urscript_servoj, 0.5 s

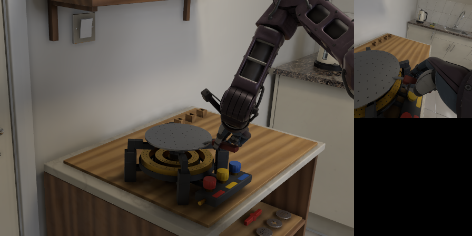R joints -24 119 -21 128 -121 77 24, 284 -490 153, 36 -34 -87, -73 -68 -4, 12, tips 12 25 104, 19 50 106, 4 49 105, -8 36 47, -18 35 43. Torso joints 758. Base. Camera 544 572 613, -13 -93 -34, -99 12 5
servoj([-0.4155, 2.0712, -0.3700, 2.2391, -2.1060, 1.3459, 0.4175])
rq_move(216)
set_thumb([0.012, 0.025, 0.104])
set_index([0.019, 0.050, 0.106])
set_middle([0.004, 0.049, 0.105])
set_ring([-0.008, 0.036, 0.047])
set_little([-0.018, 0.035, 0.043])
set_torso([0.758])
set_base([0.000, 0.000, 0.0000])

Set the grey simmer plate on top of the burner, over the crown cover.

servoj([-0.5236, 2.0784, -0.3302, 2.2060, -2.1189, 1.2997, 0.4674])
rq_move(255)
set_thumb([0.012, 0.031, 0.102])
set_index([0.019, 0.047, 0.105])
set_middle([0.004, 0.047, 0.104])
